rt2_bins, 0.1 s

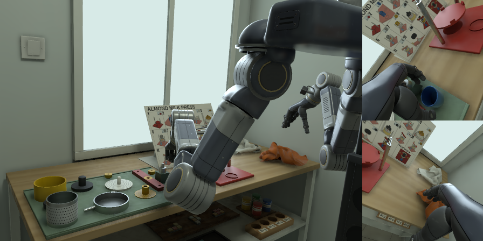R 415 -348 222, 0 0 -100, 100 0 0, 96, tips 15 -12 123, 21 106 124, 4 106 125, -13 107 122, -28 104 102. L 467 184 82, 0 1 -100, -92 40 0, 66, tips 15 -6 124, 24 -87 125, 6 -87 125, -10 -40 66, -21 -39 60. Base. Camera -409 696 452, 85 -49 -18, -49 -87 6

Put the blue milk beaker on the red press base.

0 128 128 128 128 128 128 0 128 128 128 128 128 128 128 128 128 128 128 128 128 128 128 128 128 124 128 128 128 80 128 128 128 128 128 128 128 128 128 128 128 128 128 128 128 128 128 128
